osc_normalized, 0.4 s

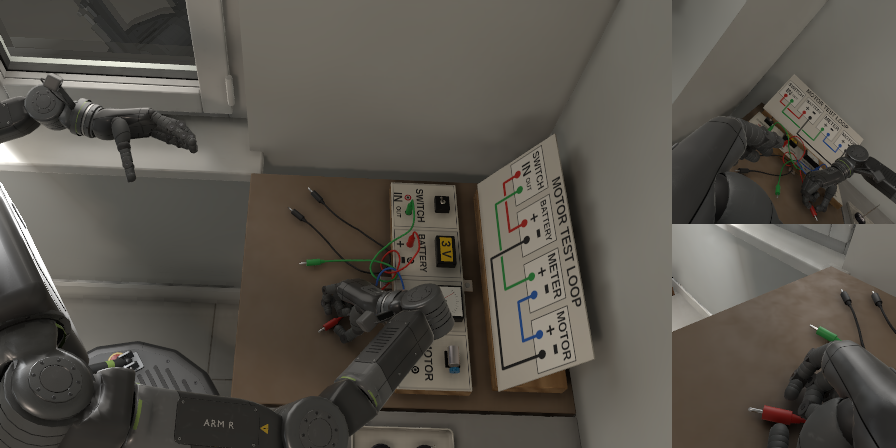R 448 -180 2, -48 5 -87, 9 100 0, 12, tips 18 28 106, 18 66 107, 6 43 74, -10 40 66, -22 39 60. L 310 166 190, 7 -99 -15, -100 -7 -6, 96, tips 15 12 123, 21 -106 124, 4 -106 125, -13 -107 122, -28 -104 102. Base. Camera 132 -564 1202, 31 40 -86, 84 -54 6

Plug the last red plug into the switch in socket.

[-0.006, -0.003, -0.033, 0.000, 0.000, 0.000, 0.75, 0.000, 0.000, 0.000, 0.000, 0.000, 0.000, 0.000, 0.000, 0.000, 0.000, 0.000, 0.000, 0.000, 0.000, 0.000, 0.000, 0.000, 0.000, 0.000, 0.000, 0.000, -1.00, 0.000, 0.000, 0.000, 0.000, 0.000, 0.000, 0.000, 0.000, 0.000, 0.000, 0.000, 0.000, 0.000, 0.000, 0.000, 0.000, 0.000, 0.000]
